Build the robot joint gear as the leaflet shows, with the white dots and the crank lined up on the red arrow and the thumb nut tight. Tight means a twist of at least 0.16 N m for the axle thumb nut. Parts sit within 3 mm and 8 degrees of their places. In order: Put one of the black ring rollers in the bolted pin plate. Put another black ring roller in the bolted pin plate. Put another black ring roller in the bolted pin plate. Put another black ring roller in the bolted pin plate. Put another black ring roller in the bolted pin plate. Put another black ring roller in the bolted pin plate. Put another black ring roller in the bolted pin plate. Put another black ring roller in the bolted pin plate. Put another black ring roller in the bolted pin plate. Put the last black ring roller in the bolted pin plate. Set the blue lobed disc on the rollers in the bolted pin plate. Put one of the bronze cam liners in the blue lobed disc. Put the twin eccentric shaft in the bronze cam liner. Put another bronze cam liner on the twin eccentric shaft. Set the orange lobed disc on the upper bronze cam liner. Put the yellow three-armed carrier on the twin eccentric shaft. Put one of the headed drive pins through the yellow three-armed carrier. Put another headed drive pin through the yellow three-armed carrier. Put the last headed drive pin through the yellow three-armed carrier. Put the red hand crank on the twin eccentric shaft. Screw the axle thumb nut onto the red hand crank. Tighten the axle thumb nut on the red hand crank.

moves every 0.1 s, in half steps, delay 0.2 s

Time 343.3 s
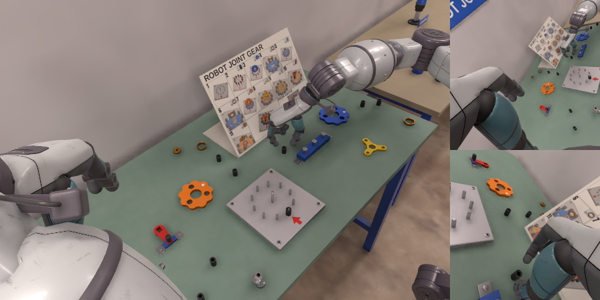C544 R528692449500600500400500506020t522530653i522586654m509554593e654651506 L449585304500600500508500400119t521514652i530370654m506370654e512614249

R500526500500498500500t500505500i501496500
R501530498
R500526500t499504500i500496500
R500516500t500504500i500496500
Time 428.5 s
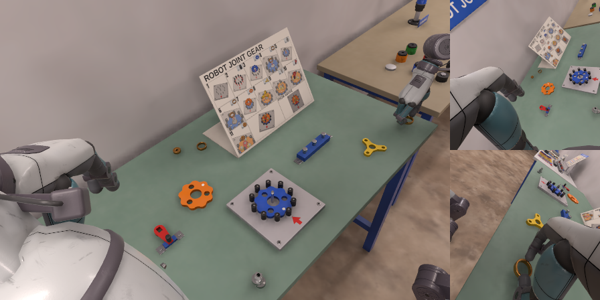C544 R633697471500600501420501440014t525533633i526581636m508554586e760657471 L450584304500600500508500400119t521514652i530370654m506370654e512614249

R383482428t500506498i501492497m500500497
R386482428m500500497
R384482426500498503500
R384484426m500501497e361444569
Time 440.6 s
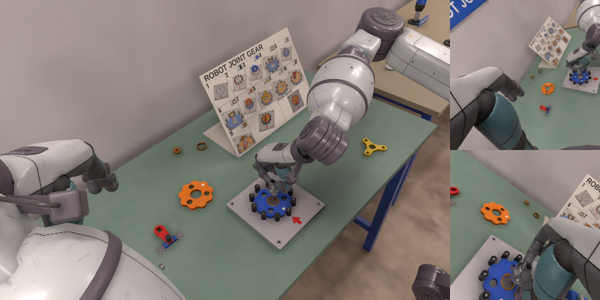C544 R514680394500600500432500573005t524539633i527573636m509556579e594616473 L449585304500600500508500400119t521514652i530370654m506370654e512614249

hold
hold
R500498500
hold
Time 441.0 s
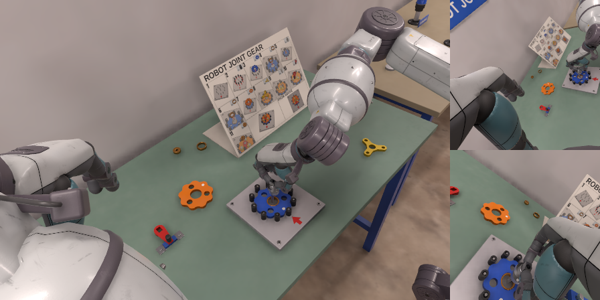C544 R514680394500600500432499573005t524539633i527573636m509556579e594616473 L449584304500600500508500400119t521514652i530370654m506370654e512614249

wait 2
Ri501492496
hold
R500500503504502501500
R499500504507502504500
hold
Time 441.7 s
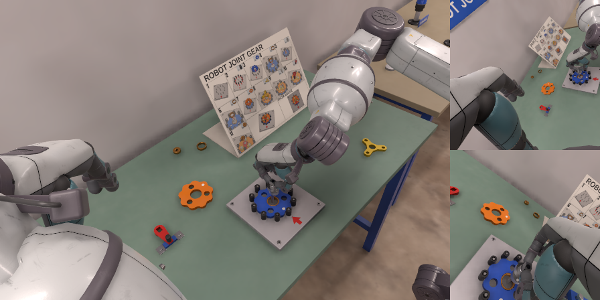C544 R514680395500600501432499573005t524539633i527573636m509556579e594616472 L449584304500600500508500400119t521514652i530370654m506370654e512614249

R499500502
hold
R500500500
hold
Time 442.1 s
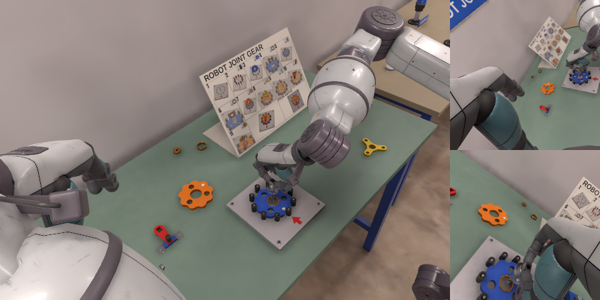C544 R514680395498600504432496574005t524539633i527573636m509556579e593615472 L449584304500600500508500400119t521514652i530370654m506370654e512614249

Rt500507498
hold
hold
R501502498501502498500
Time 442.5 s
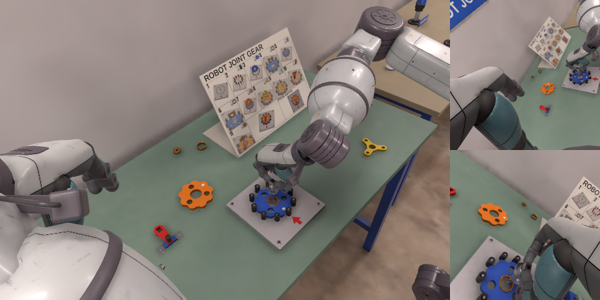C544 R514680395498600504432496574005t524539634i527572636m509556579e593615472 L449584304500600500508500400119t521514652i530370654m506370654e512614249

R501504498
R500508500
R500510500
R500510500
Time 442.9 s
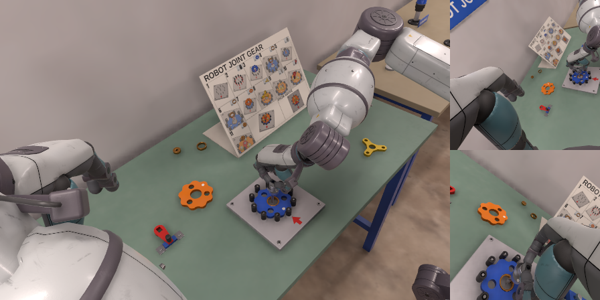C544 R514681395499600504433496574005t523539634i527572636m509556579e593616471 L449585304500600500508500400119t521514652i530370654m506370654e512614249

hold
R500502500
hold
hold
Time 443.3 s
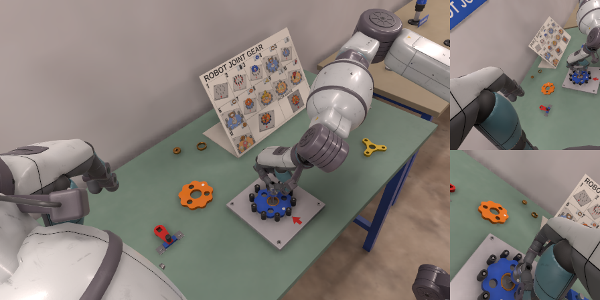C544 R514683395499600504433496574005t523539634i527572636m509556579e592617471 L449584304500600500508500400119t521514652i530370654m506370654e512614249

R500514500500520500500e487472476
R503530500500538500500e473472461
R501538498502546501500e465480455
R498536499500544500500e468478455
R500528500500528500500e479480466
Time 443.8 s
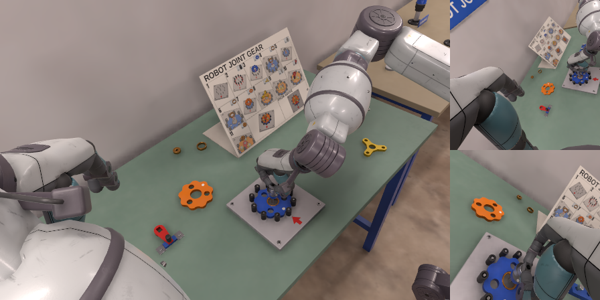C544 R514687395499600504447496585005t523539634i527572636m509556579e588613465 L449584304500600500508500400119t521514652i530370654m506370654e512614249

R502516501
R502508501
hold
hold
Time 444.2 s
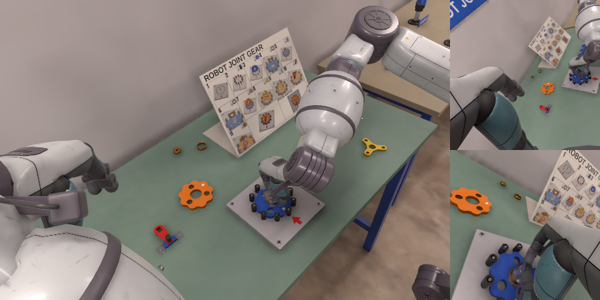C544 R514692395500600504462496592005t523539634i527572636m509556579e585611461 L449584304500600500508500400119t521514652i530370654m506370654e512614249

hold
R500502500500492500500
R500506500500482500500
R500506500500472500500
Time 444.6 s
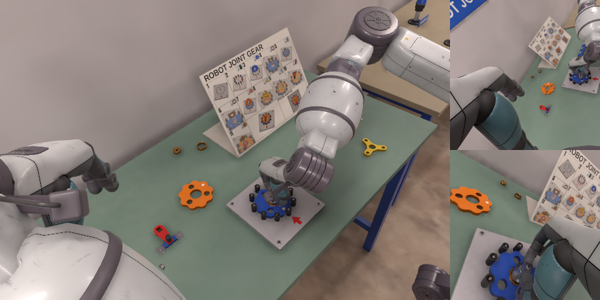C544 R514693395500600504461496592005t523539634i527572636m509556579e585611462 L449585304500600500508500400119t521514652i530370654m506370654e512614249

R498504499500466500500
R499500502500464500500e525494523
R500500500500466500500
R500498500499480502500
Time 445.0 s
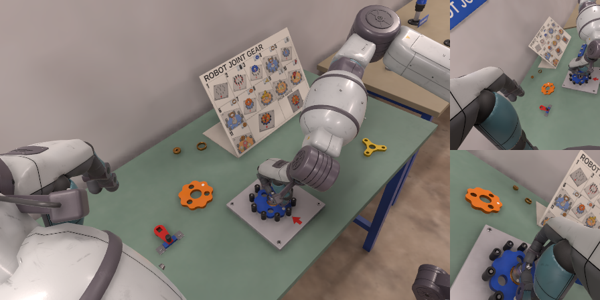C544 R514694395500600505443496582005t523539634i527572636m509556579e589611466 L449584304500600500508500400119t521514652i530370654m506370654e512614249

R500500500499492502500
Rt502507497
hold
Rt501506497i501495497
